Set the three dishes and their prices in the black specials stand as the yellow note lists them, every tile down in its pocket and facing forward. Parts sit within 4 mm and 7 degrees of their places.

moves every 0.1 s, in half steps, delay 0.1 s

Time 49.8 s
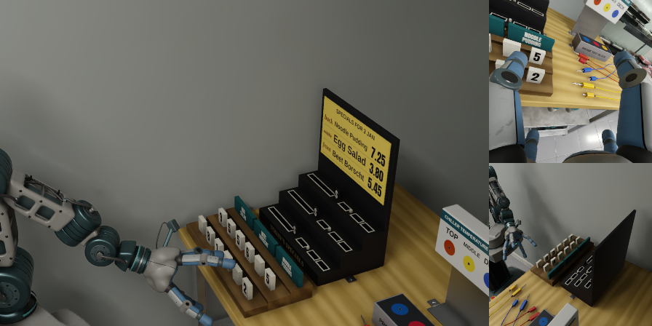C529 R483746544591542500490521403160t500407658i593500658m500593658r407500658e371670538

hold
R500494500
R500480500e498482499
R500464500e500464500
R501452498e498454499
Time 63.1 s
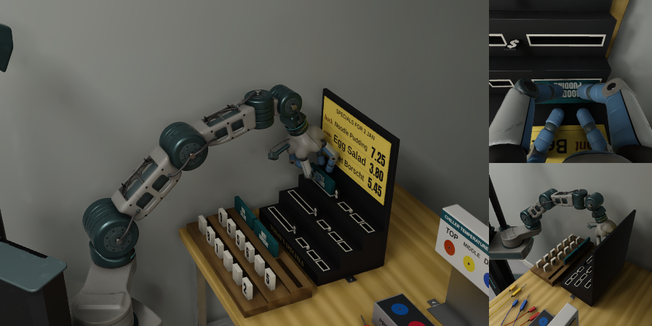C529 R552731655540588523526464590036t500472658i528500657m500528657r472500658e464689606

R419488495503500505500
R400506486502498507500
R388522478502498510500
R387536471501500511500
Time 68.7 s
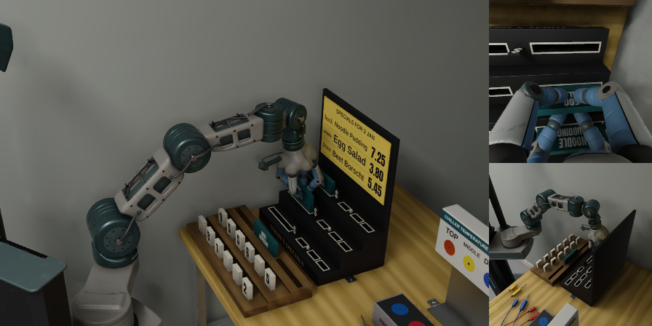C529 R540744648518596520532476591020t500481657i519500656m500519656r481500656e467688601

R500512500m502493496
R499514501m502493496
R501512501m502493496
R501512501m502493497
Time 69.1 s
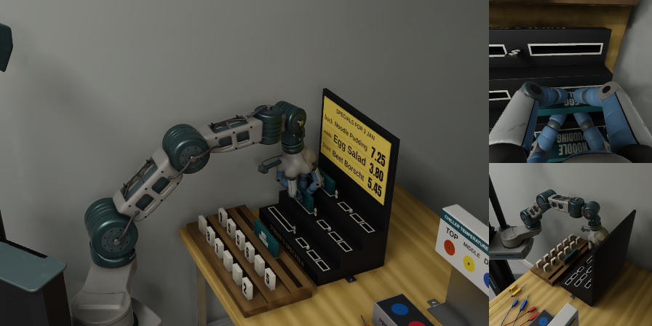C529 R540747648518596520532476591020t500481656i519500656m500519656r481500656e466688602

Rm502493497
R500502500m502492497
Rm502492497
Rm502492497
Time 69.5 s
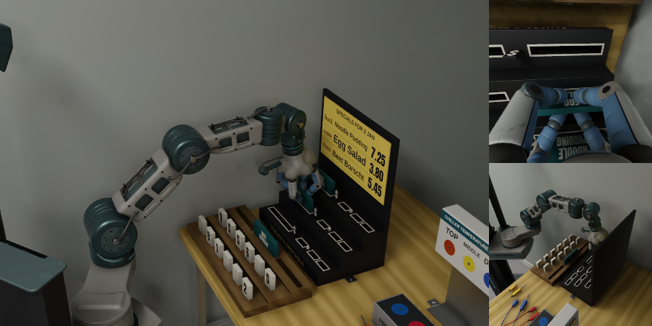C529 R540748648518596519532476591020t500481656i519500656m500519656r481500656e466689602

Rm502492497
Rt500504498i495500498m501496498r505500498
R500498500t500501500i499500500m500499500r501500500
Rt500498500i502500500m500502500r498500500
Rt500496500i504500500m500504500r496500500
Rt500496500i504500500m500504500r496500500
Rt500497500m500503500r497500500
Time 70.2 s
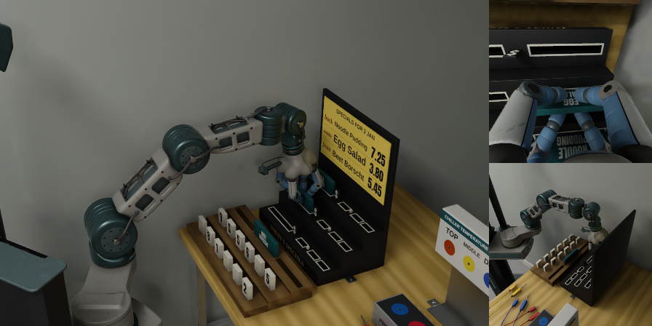C529 R540747648518596519532476591026t500478657i522500656m500522656r478500657e466689602

Rt500497500i502500500m500502500r497500500
Ri502500500m500502500r497500500
Rt500498501i503500501m500502501r497500501
R500498500m500502501
R500494500
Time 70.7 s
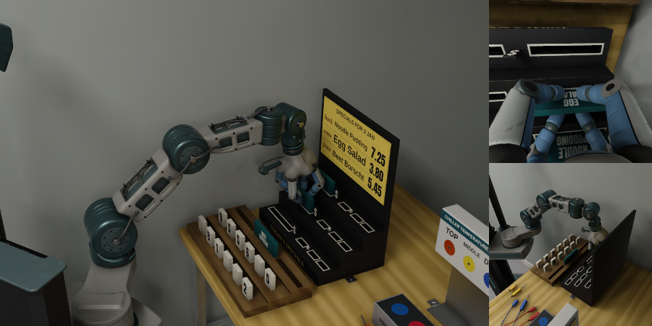C529 R540747648518596519532476591033t500474657i525500657m500525657r474500657e466689602

R501488499501500499500t500499500m500501500
R501476493501500496500m500501500
R502466486501500493500
R495462466502500491500
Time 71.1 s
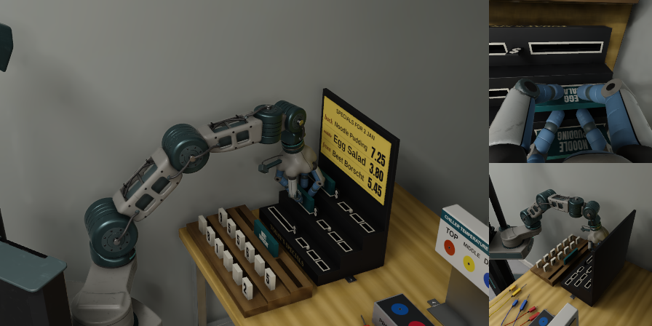C529 R541745647519596520532475591035t500473658i527500657m500527657r473500657e465688601

R486466447502502491500
R465478425502502491500
R447494412502500491500
R432510405501500493500e399468447
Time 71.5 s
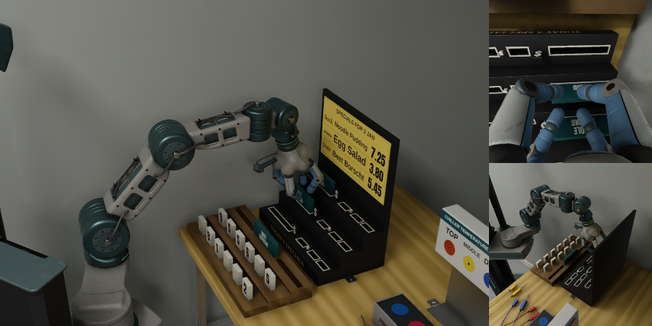C529 R538738637525594522531471591036t500472658i527500657m500527657r473500657e455682595

R427524402500502494500e399474447
R427534410
R431534424
R448528448
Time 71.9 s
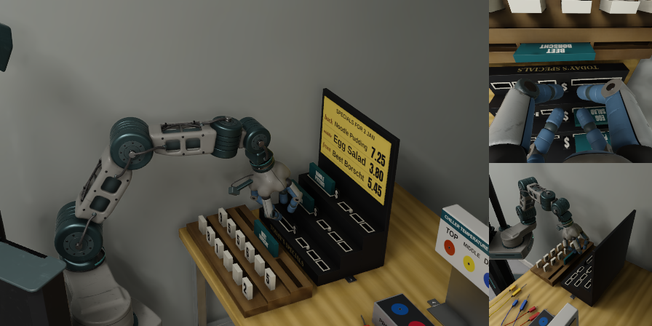C529 R523742618530593523529468590036t500472658i527500657m500527657r473500657e435676584

R464518471
R484510488
R496504496
hold
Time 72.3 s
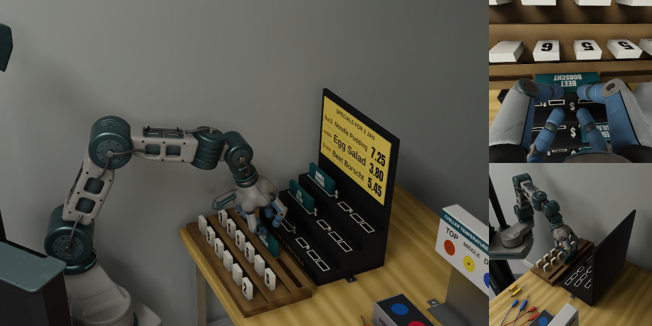C529 R515747610530593522530469590036t500472658i527500657m500527657r473500657e426673580

hold
hold
R500510500
R500522500
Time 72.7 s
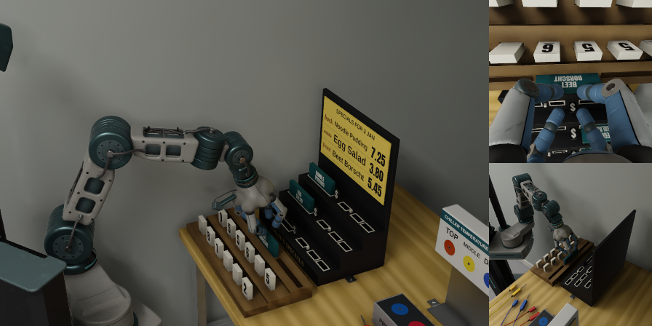C529 R515747610530593522530469590036t500472658i527500657m500527657r473500657e427673580

R500530500
R500532500
R500532500
R500526500t500506500i495500500m500494500r506500500
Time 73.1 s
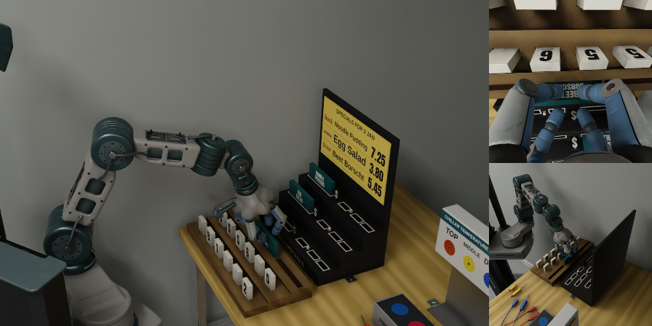C529 R515753610529593522530469590036t500472658i527500657m500527657r473500657e428674580

R500516500t500502499i498500499m500498499r502500499
R500508500t500505498i493500497m500493497r507500497
R500504500t500505500i496500500m500496500r505500500
Rt500503501i498500501m500498501r503500501
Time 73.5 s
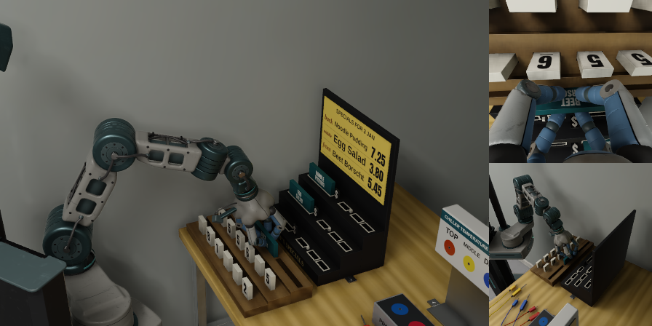C529 R515756610529593522530469590026t500477656i522500656m500522656r478500656e429675580

Rt500498500i501500500m500501500r499500500
Rt500501498i497500498m500496497r504500497
Rt500504497i492500496m500491495r509500495
Rt500506498i491500496m500491496
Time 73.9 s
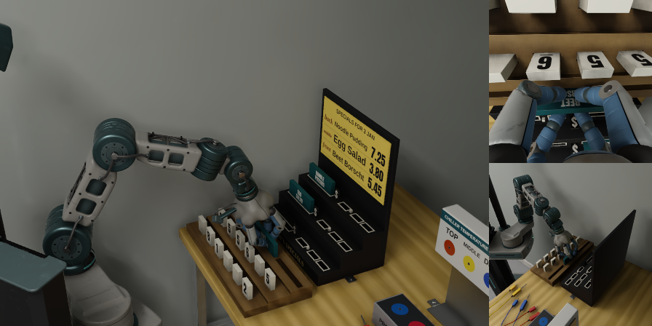C529 R514757610529593522530469590024t500478656i521500656m500521656r479500656e429675580

Rt500505498m500493497
R500494500
R500488500
R501476501
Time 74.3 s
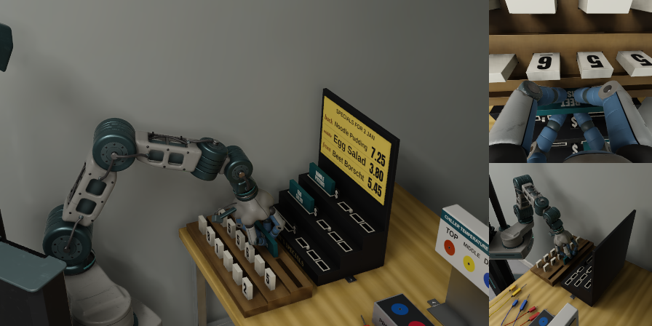C529 R514756610529593522530469590022t500479656i520500656m500520655r481500655e428675580

R500464503
R495462512
R489470525500500503500
R490482547499500504500
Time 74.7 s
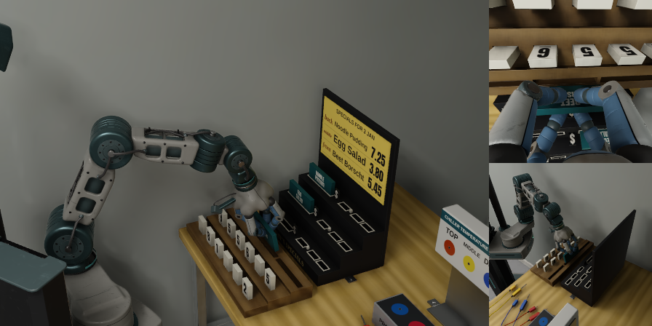C529 R514750611529593522530469590021t500479656i520500656m500519655r481500655e427673581

R494494570497500506500
R509500586497500506500
R526500593499500504500e548530546
R543508587499500504500
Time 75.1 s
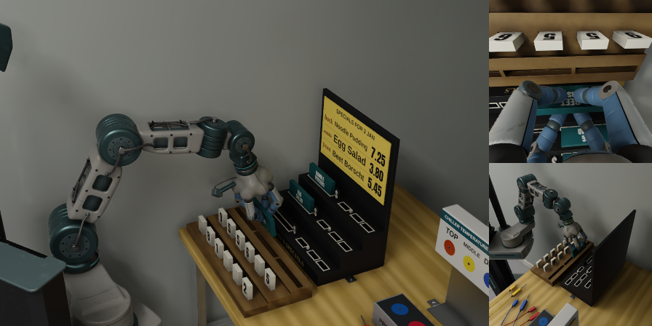C529 R514748627526594520531472591021t500479656i520500656m500519655r481500655e430675586

R549518574499500504500
R550524553m501495498
R538522529500500500500m501495498
R522512512m501495498
